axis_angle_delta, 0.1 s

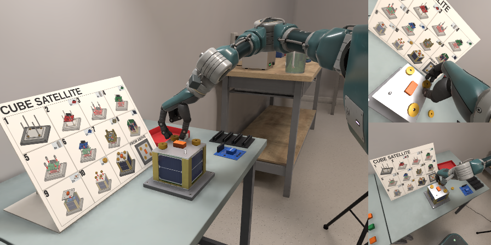R 511 -135 126, 0 1 -100, 100 -8 0, 25, tips 15 27 124, 24 67 126, 6 67 125, -10 42 58, -22 41 52. Base. Camera 269 620 420, 26 -91 -31, -96 -27 -1

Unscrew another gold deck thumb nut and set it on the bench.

position: 0.1 0.2 -0.1; rotation: -0.02 0.02 -1.00 29.1; gripper: 2.5; thumb: 0.0 0.0 0.0; index: 0.0 -0.1 0.0; middle: 0.0 0.0 0.0; ring: 0.0 -0.2 0.6; little: 0.0 -0.1 0.5
base: 0.0 0.0 0.0
